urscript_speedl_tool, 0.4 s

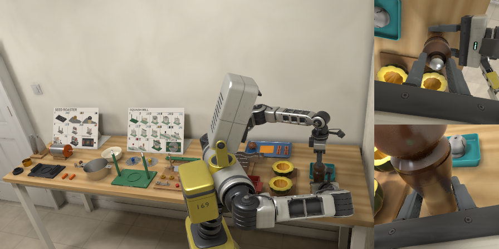R 463 1009 1200, 7 42 90, 100 0 -8, 47. L 463 878 1195, 0 100 0, -37 0 -93, 34. Base. Camera 1080, -7 45 89, 99 16 0

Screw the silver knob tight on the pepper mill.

speedl(in_tool([0.000, 0.000, 0.000, 0.00, 0.00, 0.00]), a=5) # right
rq_move(169) # right
speedl(in_tool([-0.001, 0.000, 0.001, -0.01, -0.01, -1.72]), a=5) # left
rq_move(177) # left
set_base([0.000, 0.000, 0.000])
